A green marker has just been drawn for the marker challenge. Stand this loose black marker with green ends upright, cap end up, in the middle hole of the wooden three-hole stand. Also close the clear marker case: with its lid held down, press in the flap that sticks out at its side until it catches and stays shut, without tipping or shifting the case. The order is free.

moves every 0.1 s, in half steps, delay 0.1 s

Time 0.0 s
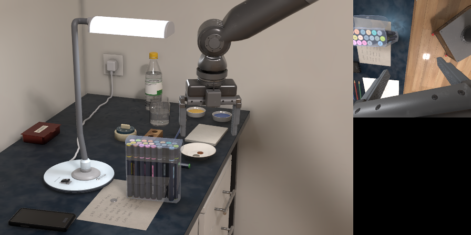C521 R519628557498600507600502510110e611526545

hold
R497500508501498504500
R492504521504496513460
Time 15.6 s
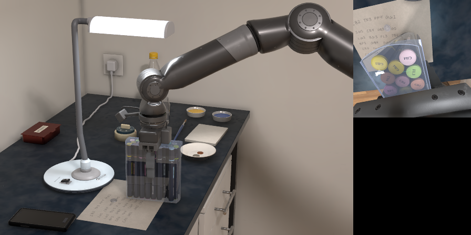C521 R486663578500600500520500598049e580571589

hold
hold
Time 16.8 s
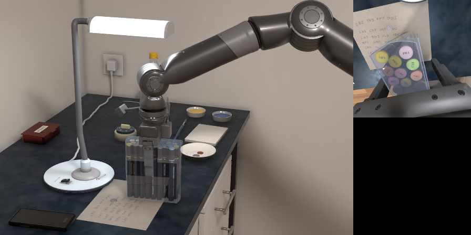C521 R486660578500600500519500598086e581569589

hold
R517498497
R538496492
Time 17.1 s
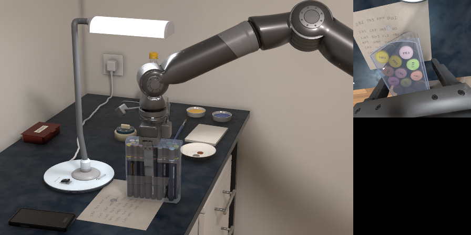C521 R486660578500600500520500598086e582568589

R563494489
R582492484
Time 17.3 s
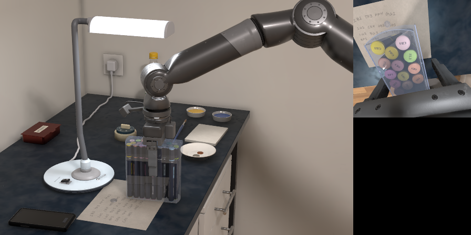C521 R491659577500600500519500598086e586563591

R588486483502500502500
R584482484501500504500
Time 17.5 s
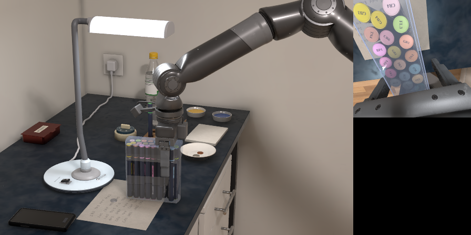C521 R501658576500600500520500598086e593555591

R571470486502500513500
R559456490504500523500
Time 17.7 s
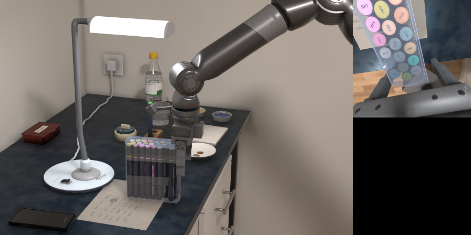C521 R509656574497600501520500598086e600548591

R548446490505500529500e589420477
R542444491505500531500e589426469
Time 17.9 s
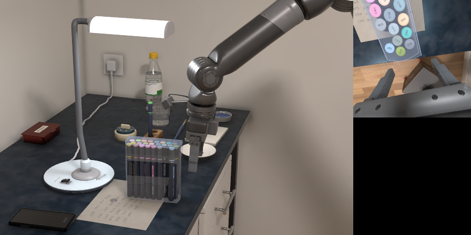C521 R515651573486599503520500598086e610539588

R534454494506500525500e571442466
R523468494503500517500
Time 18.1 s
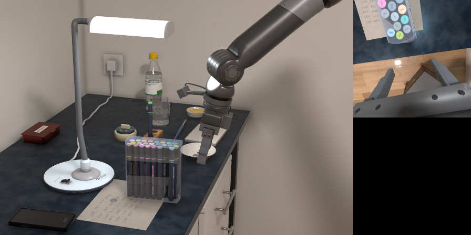C521 R520645572475597505520500598086e618532584

R511484498501500508500
hold
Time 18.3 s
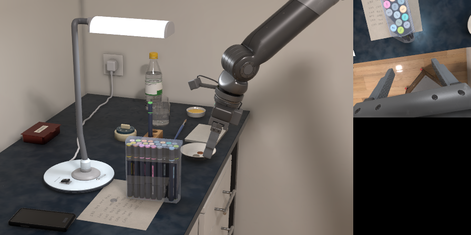C521 R522642571470595506520500598086e621529582

hold
R500500500
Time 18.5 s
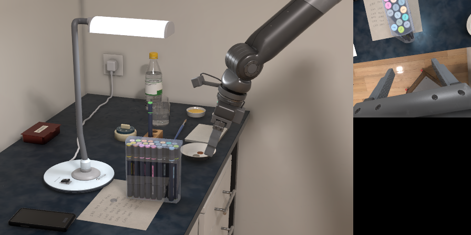C521 R522642571470595506520500598086e621529582

hold
hold
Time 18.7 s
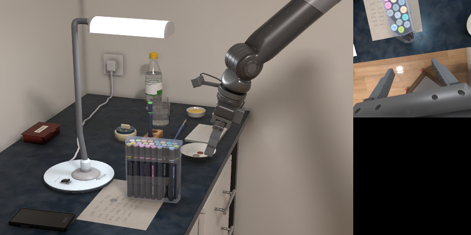C521 R522642571470595506520500598086e621529583

hold
hold
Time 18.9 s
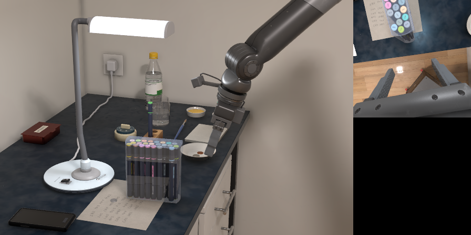C521 R522642571470595506520500598086e621530583

hold
hold
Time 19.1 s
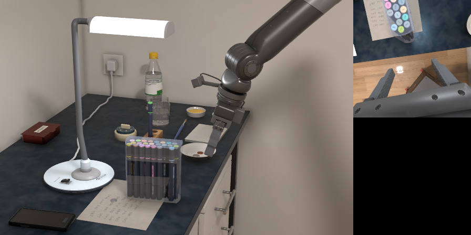C521 R522642571470595506520500598086e621530583

done
